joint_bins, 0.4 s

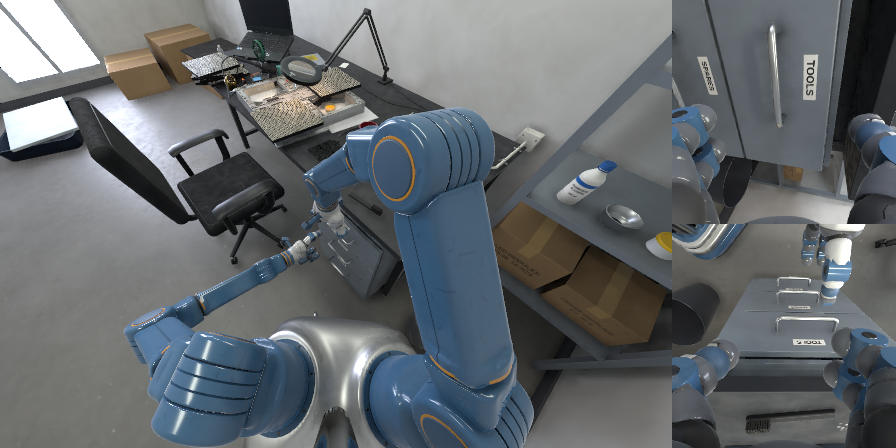R joints -40 52 -12 100 -21 38 4, 448 61 313, 10 -5 -99, 71 70 3, 65, tips 0 -45 116, 15 43 117, -15 43 118. L joints 83 103 51 104 14 8 32, 473 128 128, 68 -68 -25, 18 -17 97, 96, tips 0 60 116, 15 -58 117, -15 -58 117. Torso joints 72. Camera 51 7 901, 56 5 -83, 9 -100 0

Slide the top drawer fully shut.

128 128 128 128 128 128 128 146 128 128 128 128 128 128 128 128 128 136 120 127 137 129 130 129 214 128 128 128 128 128 128 128 128 128 128
